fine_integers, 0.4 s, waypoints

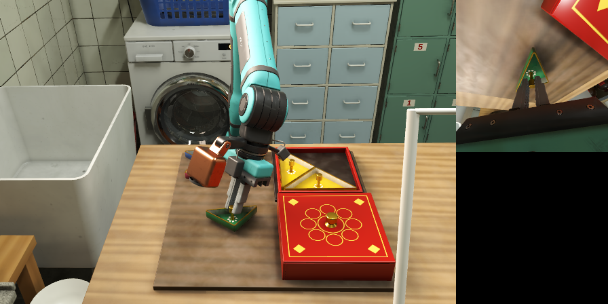R 680 75 57, 30 -24 -92, 64 77 1, 12. Camera 1447 227 705, -82 -17 -54, -18 98 -3
67963,7504,5686,9392,25959,-1769,1237

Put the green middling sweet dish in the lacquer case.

65344,9542,10681,6625,26701,-1232,0
